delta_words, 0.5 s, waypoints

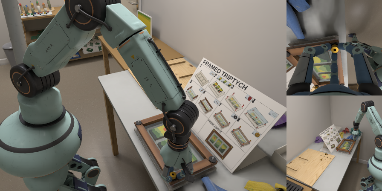R 96 600 380, 1 100 0, -96 1 26, 22, tips 0 -18 147, 17 10 147, -16 10 147. Base. Camera 1478, 0 59 81, 100 1 0

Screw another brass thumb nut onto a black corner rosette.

R away 1 ccw 60 open 7t500496499i502501499m497501499 B500500500
